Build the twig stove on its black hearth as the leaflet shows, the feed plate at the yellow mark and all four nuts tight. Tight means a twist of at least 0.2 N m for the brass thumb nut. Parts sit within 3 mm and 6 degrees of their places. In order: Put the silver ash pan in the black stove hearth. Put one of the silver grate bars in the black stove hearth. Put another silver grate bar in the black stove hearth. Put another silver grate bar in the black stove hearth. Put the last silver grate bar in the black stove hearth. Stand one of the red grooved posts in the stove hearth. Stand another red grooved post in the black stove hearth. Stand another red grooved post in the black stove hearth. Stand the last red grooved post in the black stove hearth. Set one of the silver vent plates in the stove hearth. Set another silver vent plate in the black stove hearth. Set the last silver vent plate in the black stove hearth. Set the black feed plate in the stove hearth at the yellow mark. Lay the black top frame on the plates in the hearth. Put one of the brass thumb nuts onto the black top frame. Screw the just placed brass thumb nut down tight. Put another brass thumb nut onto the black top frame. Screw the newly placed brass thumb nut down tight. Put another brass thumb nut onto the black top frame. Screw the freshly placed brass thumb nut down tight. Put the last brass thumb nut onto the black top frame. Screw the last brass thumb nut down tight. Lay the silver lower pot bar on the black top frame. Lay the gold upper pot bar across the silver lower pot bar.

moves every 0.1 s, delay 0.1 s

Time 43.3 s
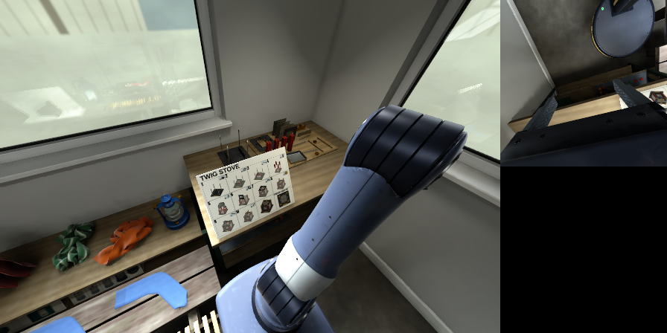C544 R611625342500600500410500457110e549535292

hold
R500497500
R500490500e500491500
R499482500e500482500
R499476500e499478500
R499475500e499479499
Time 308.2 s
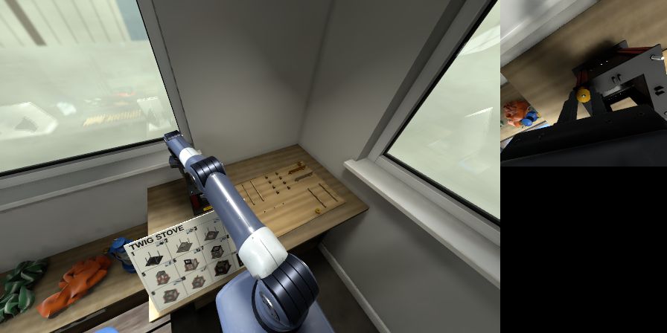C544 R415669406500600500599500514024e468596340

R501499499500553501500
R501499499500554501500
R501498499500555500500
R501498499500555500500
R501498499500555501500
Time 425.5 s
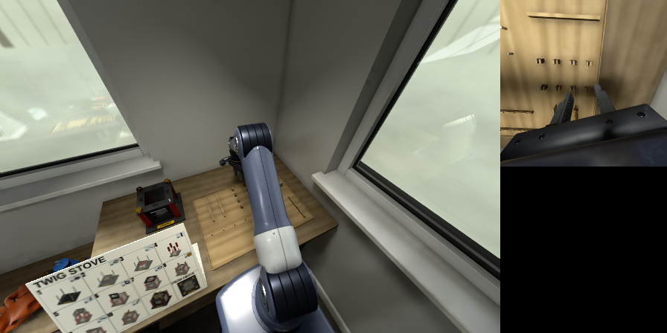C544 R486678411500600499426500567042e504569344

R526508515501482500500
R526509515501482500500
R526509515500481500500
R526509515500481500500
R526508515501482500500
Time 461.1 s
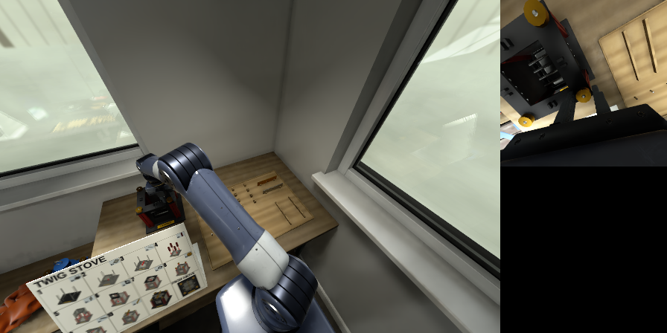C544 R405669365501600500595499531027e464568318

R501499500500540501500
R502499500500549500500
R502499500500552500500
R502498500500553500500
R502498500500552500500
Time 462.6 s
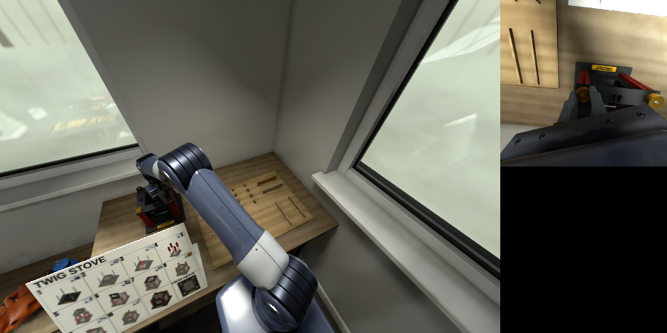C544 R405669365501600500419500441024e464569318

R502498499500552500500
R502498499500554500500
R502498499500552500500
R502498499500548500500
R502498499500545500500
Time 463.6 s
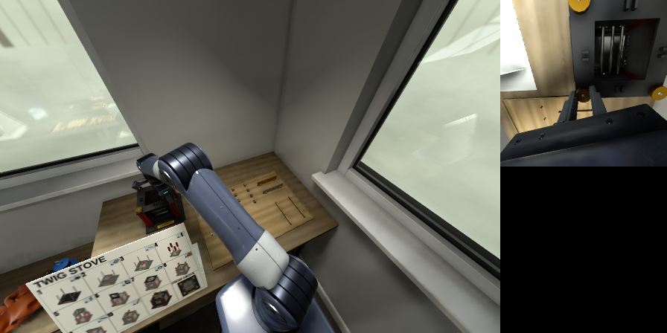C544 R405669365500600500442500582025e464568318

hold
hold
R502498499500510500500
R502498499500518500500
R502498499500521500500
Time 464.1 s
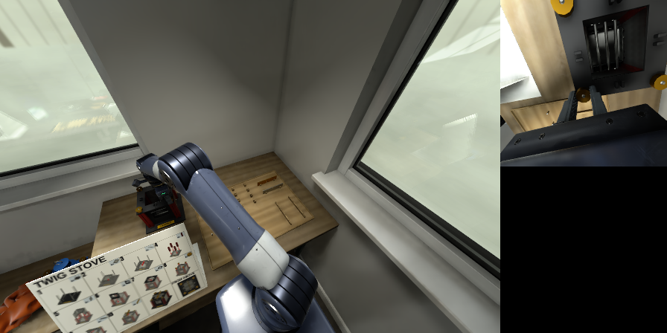C544 R405669365500600500456500590026e464568318

R502498499500520500500
R502499499500513500500
hold
R501499499
hold
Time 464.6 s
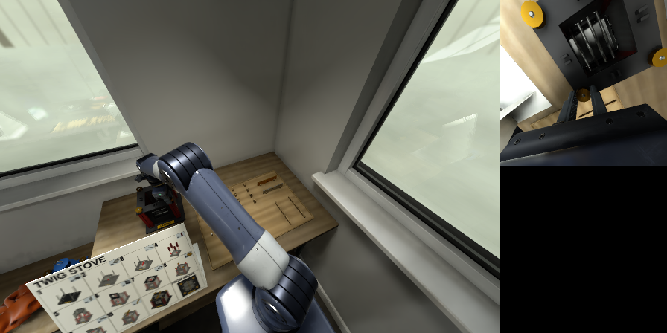C544 R405669365500600500478500598026e464568318

R501499499500502500500
R501499499500512500500
R501499499500523500500
R502499499500528500500
R502499499500527500500
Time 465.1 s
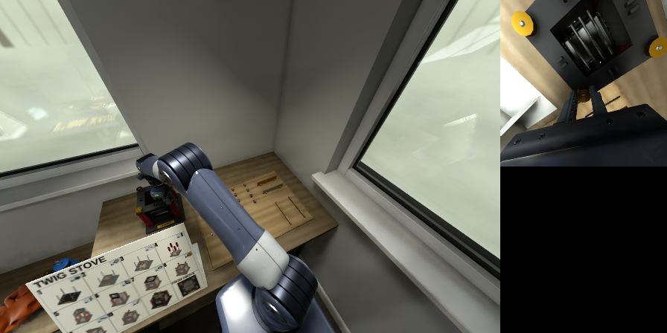C544 R405669365501600500496500600025e464568318

R502499499500517500500
hold
hold
R501499499500501501511
hold
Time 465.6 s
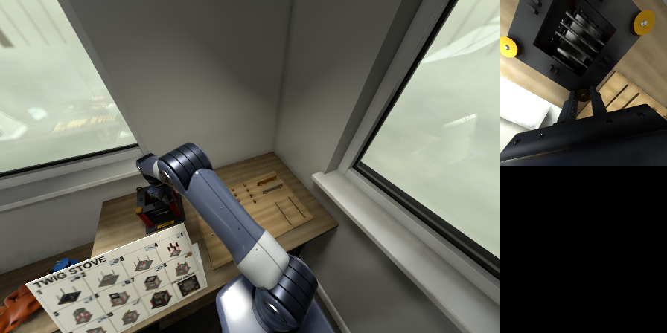C544 R405669365501600500521500598025e464568318

R501499500500501500500
hold
hold
hold
R502491499
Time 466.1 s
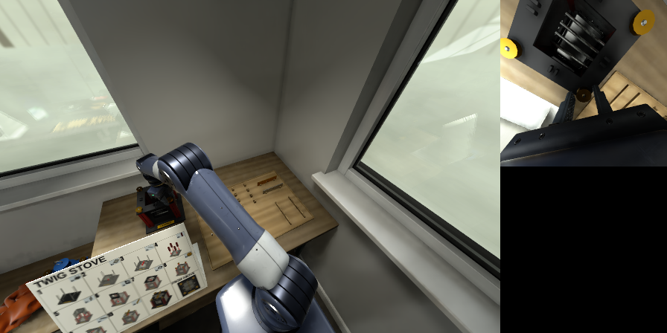C544 R405669365501600500522500598036e464568318

R503482500
R508474502500499500500
R515473504500498500500
R527485508499496501500
R537500511499495501484
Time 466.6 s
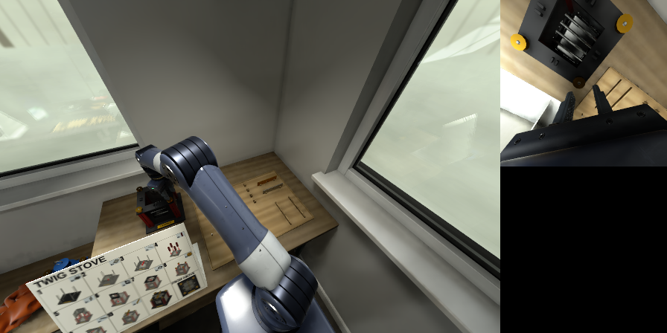C544 R412658367500600500519500598036e470561317

R544509515500494501500
R546511515500493501500
R548512515500493501500
R548511516500493501500
R548512516499493501500
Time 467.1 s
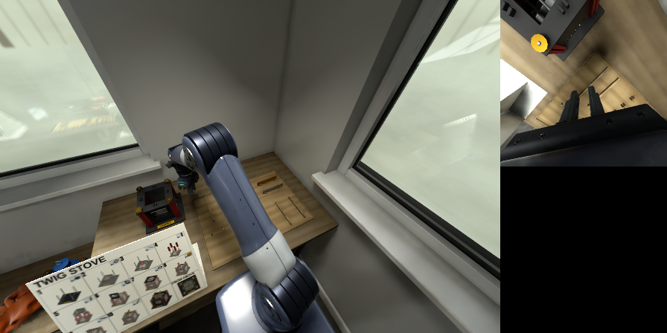C544 R436665375498600499506501600020e482556322

R548512516500493501500
R549512516500493501500
R548512515500493501500
R550513515500492501500
R549512515500493501500
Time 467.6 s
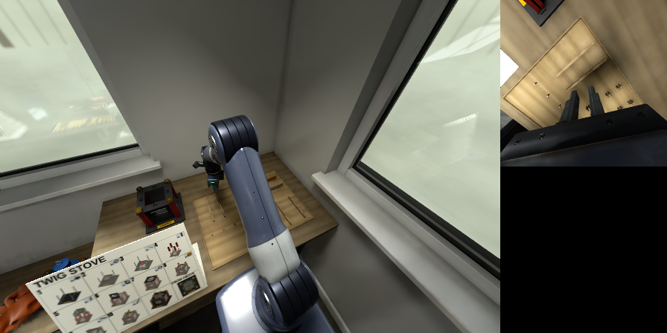C544 R463672384496600498492502600020e494555329

R548512516500493501500
R547512516500493500500
R548512516500493500500
R548512515500493501500
R549512515500493501500
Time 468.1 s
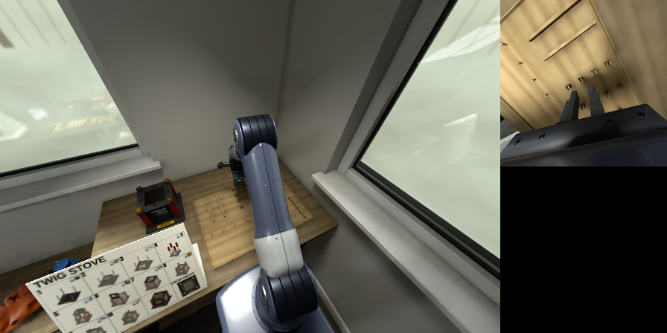C544 R489679393494600496479502598020e506559337

R549512516501493501500
R548512516501493501500
R547512515500493501500
R548512516500493501500
R547512515500493501500
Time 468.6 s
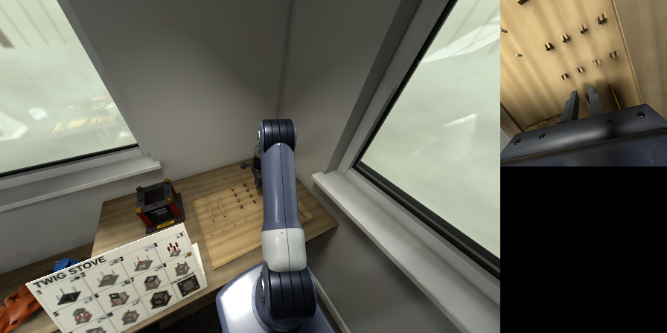C544 R512685401492600496467501594020e518564343

R547512515501493501500
R543511514501493501500
R533508510500495500500
R520504506500497500500
R509501503
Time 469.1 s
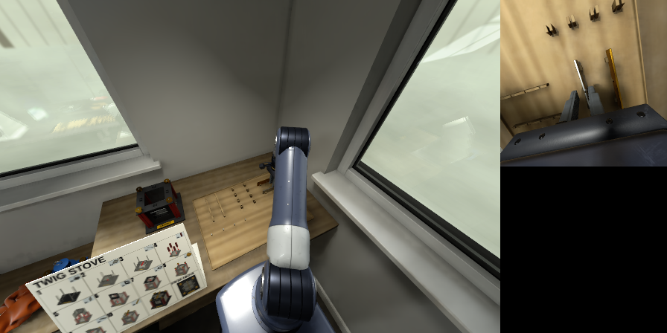C544 R534691408490599495456501590020e532575349

R503500501
hold
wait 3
R499499499
R498499499
hold
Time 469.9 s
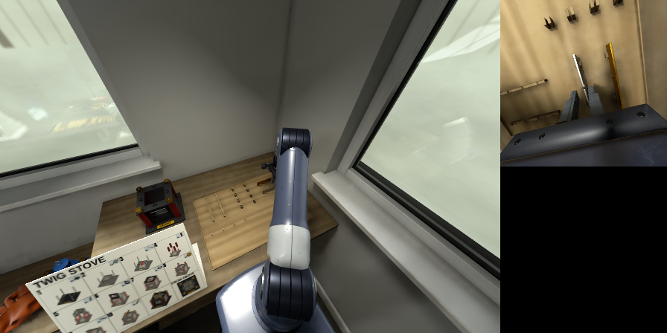C544 R535692409490599495456500590020e533575350

hold
hold
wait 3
R501505499
R501511499
R501516499
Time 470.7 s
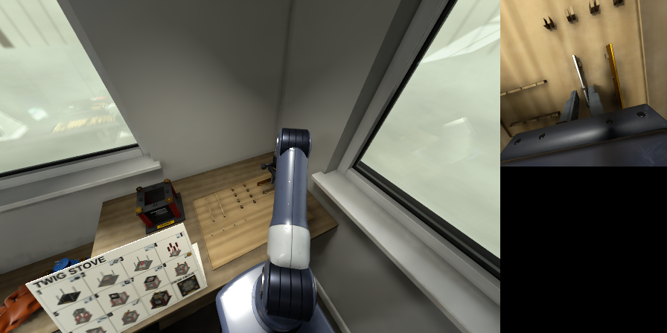C544 R535694409490599495456500590020e533577351

R500517499
R500516499
R500512499
R500506499
hold
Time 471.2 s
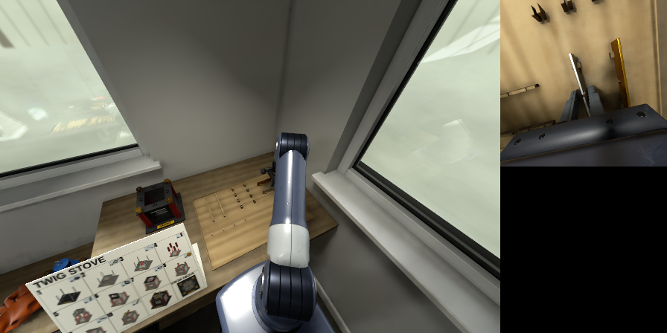C544 R535702409490599495456500590020e533581353

hold
R500499499501500499480
hold
R500499499500500500500
hold
hold
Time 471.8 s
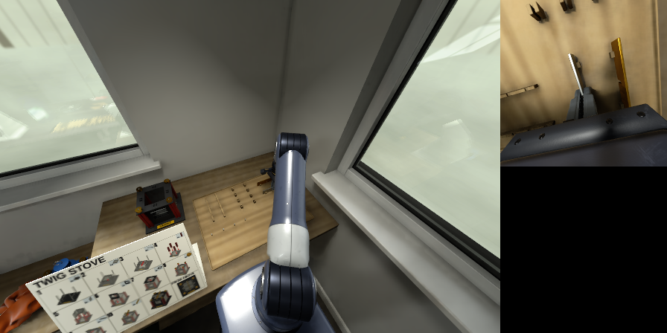C544 R535701409491599495456500590004e533581353

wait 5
R501500499
hold
hold
hold
R501492499
R500482499
R494468497
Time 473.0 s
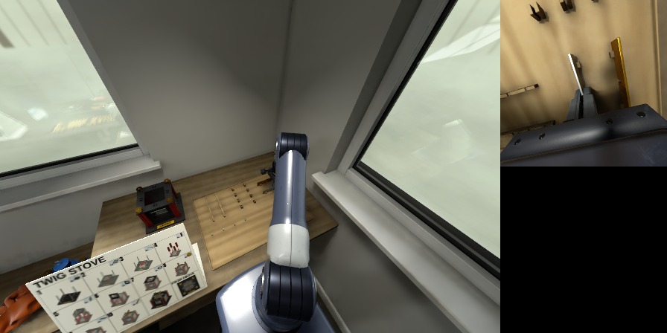C544 R535699409491599495456500590004e533579352

R486459495
R472462493
R460472489
R453481488
R451486488
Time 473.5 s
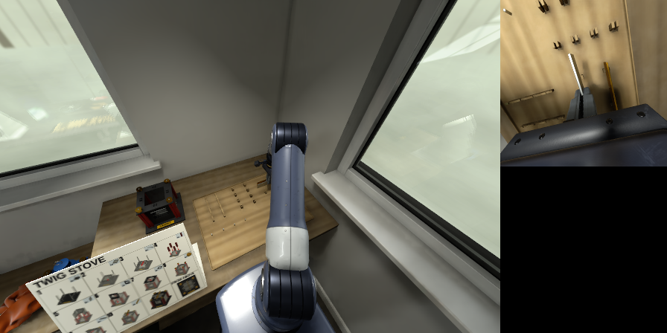C544 R521682405491600495456500590004e523566344

R449489487500501501500
R449489487
R451489487
R450488487500500500500
R452489487
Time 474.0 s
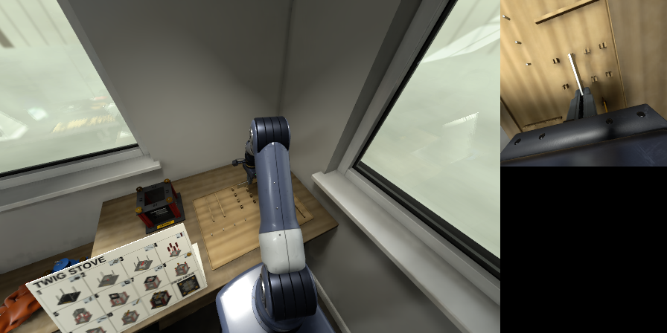C544 R494677399491600496456500590004e509560339

R451488487
R451489488
R450489487
R450488487
R451488487
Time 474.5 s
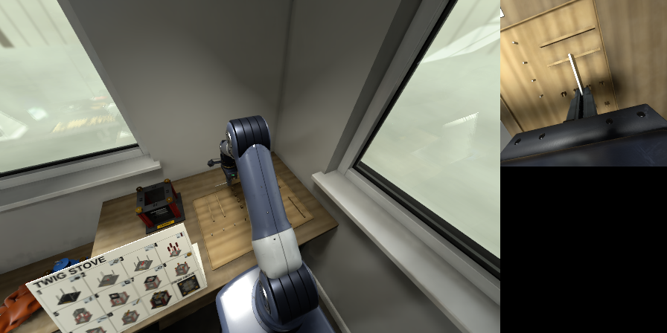C544 R469672393492600495456500590004e498559334

R452489488500501501500
R451489488
R450488487
R452488487
R451488487
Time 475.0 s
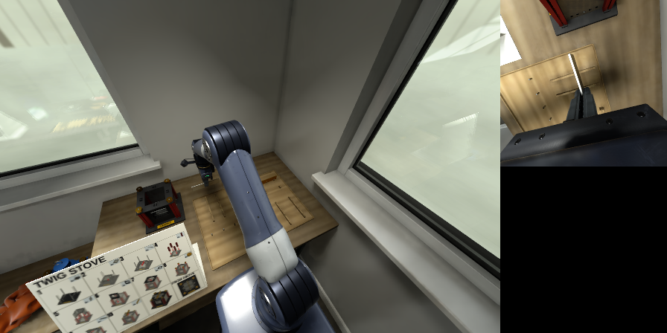C544 R439665386491600496457500590004e483561328

R451488488
R452489488
R452488487
R451488487
R451489488
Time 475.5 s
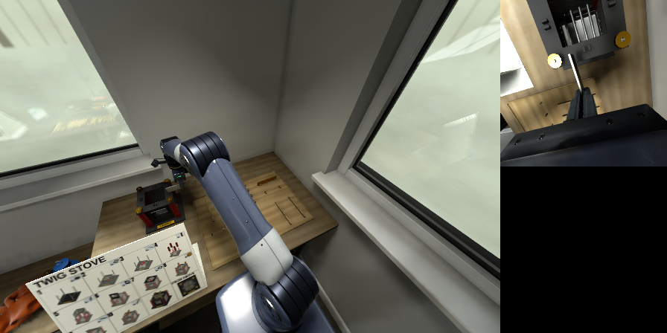C544 R411659379491600496457500590004e470568325

R452489488500501500500
R454490488
R461499490
R470509492
R483515495
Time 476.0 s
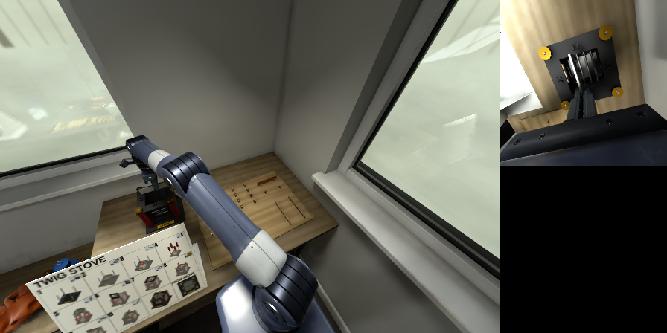C544 R387657373492600496458500591004e456585324

R495515499
R500509500
hold
hold
hold
hold
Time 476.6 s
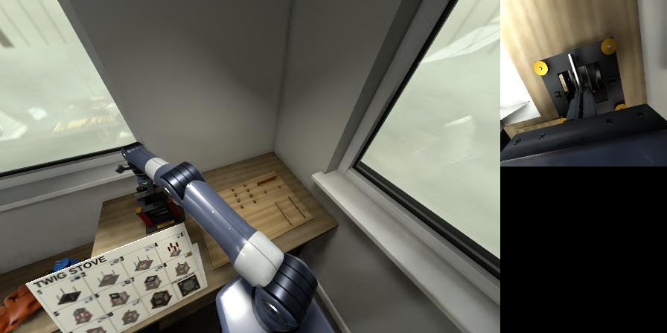C544 R384663373491600496458500591004e455588324

hold
R503498500
hold
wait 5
R501501499
R501504498500500501500
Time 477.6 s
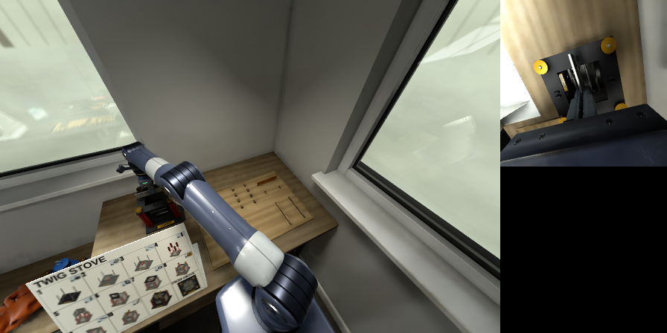C544 R384663373491600496458500591004e455588324

R501506498
R501505500
R501505500
R501504499
hold
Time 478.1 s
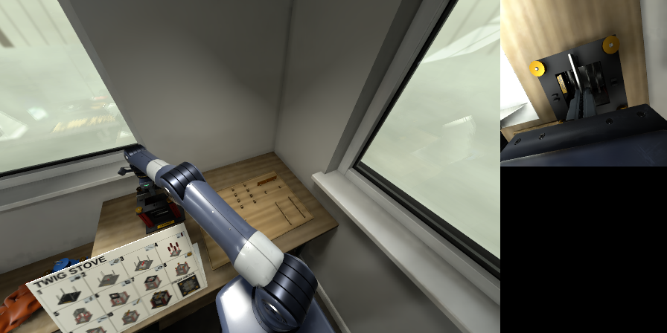C544 R384666373491599496458500591004e455589324

hold
hold
R502499500500500500510
hold
hold
hold
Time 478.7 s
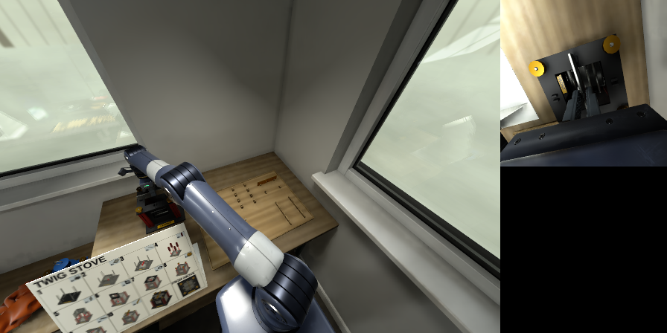C544 R384666373491599496458500591014e455589324

R501499499
hold
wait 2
R501491500
R502480500
R507466501
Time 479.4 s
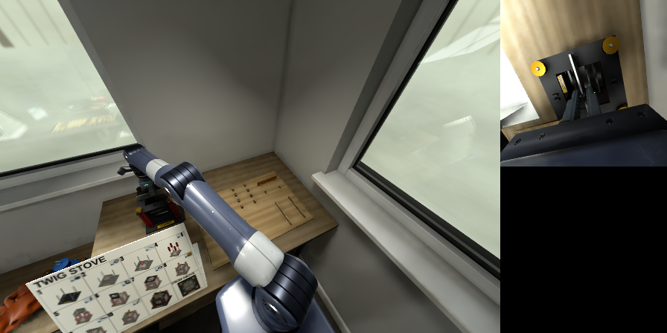C544 R384663373491599496458500591014e456587324

R514459503
R528469509
R542486514500500499506
R550498517
R552505518501500499500
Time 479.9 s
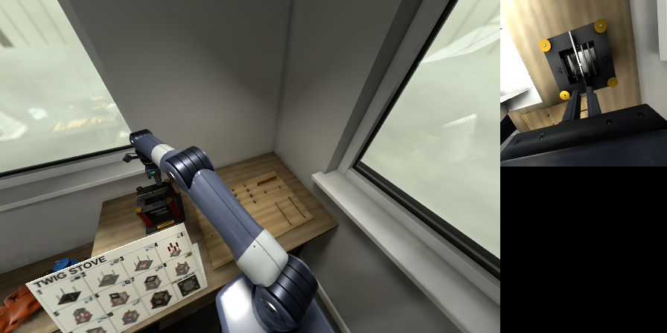C544 R398651378491600496458500591018e463575324

R552508518
R552509517500499499500
R554509518500499498500
R551509518
R552509518501500499500
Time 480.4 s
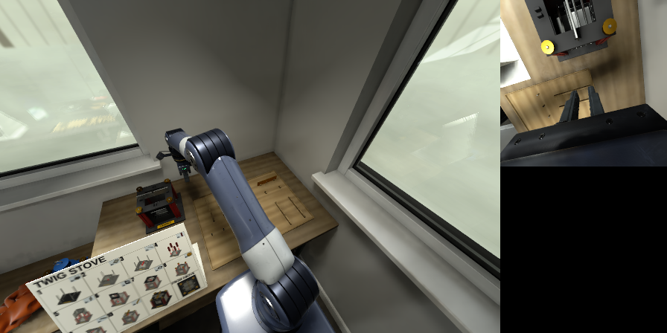C544 R428656389493600497457500590020e480563328

R553509517501500499500
R552508517501500499500
R551509518501500498500
R551509518
R552508518
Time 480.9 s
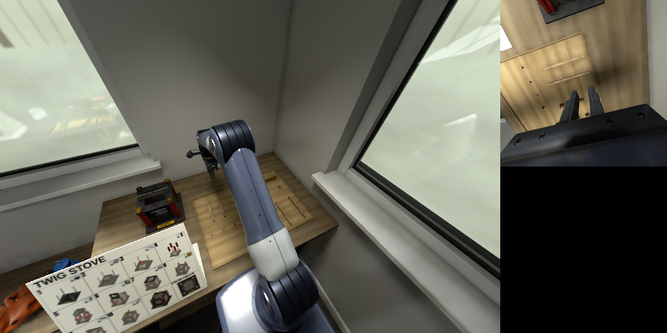C544 R456662399495600498457500590020e492560333

R553508518500500499500
R552509517
R552509517501499498500
R551509517
R552509518
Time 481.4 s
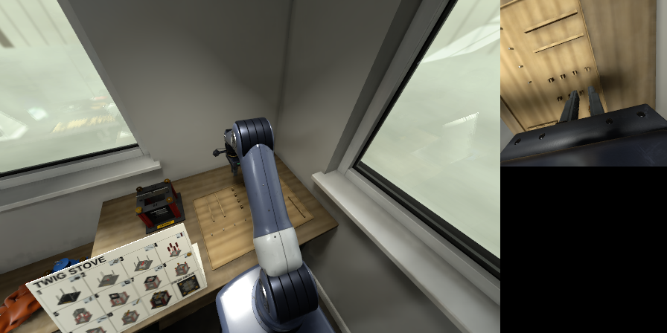C544 R485667409497600498456500590020e505562340

R551509518501500499500
R551509518501500498500
R551510517
R549515516501500499500
R545523515
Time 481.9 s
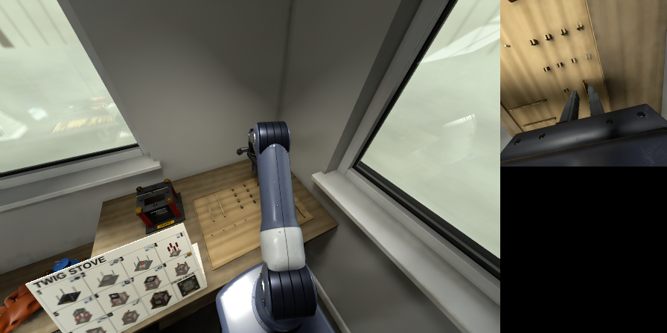C544 R512673419498600499456500590020e518569347

R535534512
R523539508501500499500
R513535504
R505522501
R501511499
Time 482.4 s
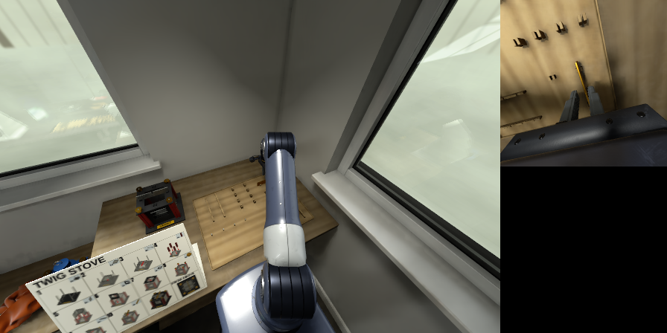C544 R524691423499600500456500590020e523582354

hold
hold
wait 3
R499499499
hold
hold
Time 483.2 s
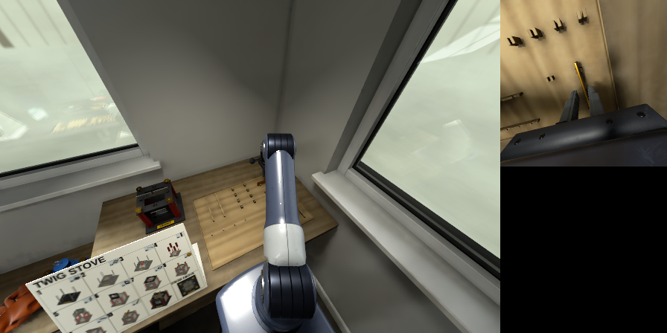C544 R523692423500600500456500590020e523582354

hold
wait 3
R500505499
R500511498
R500515499
R500517499
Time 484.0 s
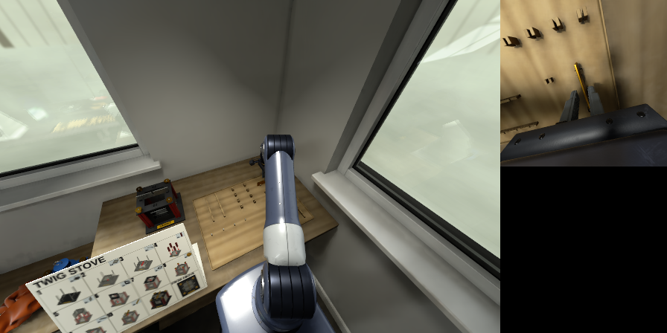C544 R523696422500600500456500590020e523585355

R500515499
R501512499
R501506500500500500500
hold
hold
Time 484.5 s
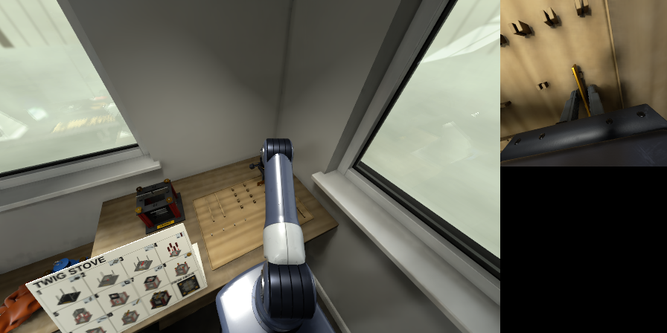C544 R523702423500600500456500590020e523589357

R500499498500500500480
hold
hold
hold
hold
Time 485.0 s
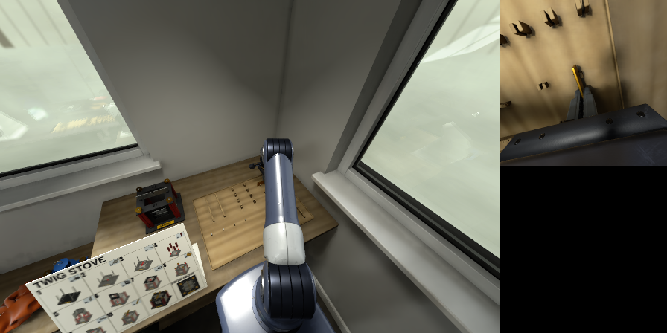C544 R523702422500600500456500590004e523589357

hold
R500491499
R499483499500499500500
R493477497500497500500
R484477493500495500500
R471480488500491499500
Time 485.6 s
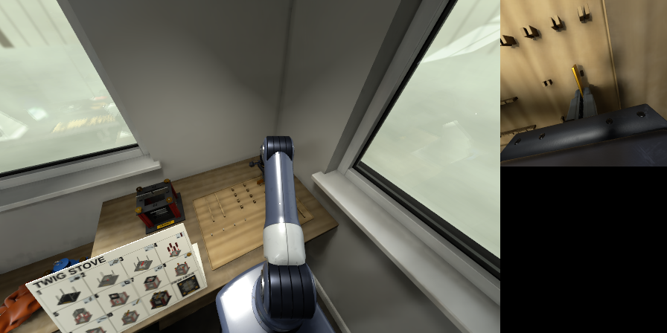C544 R521695422499600500453500588003e521582354

R460483483500487499500
R454484481500485500500
R452483480500485501500
R450482480500485501500
R452483480500485500500
